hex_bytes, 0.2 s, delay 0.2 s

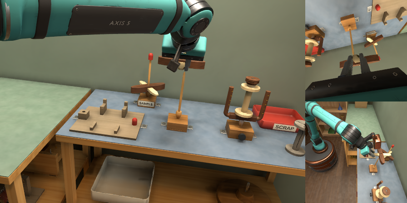R 103 215 720, 9 74 67, -99 0 14, 21. Camera 453, 3 43 90, 100 -8 0

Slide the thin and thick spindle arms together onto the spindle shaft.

8627FC86B800800800FFF
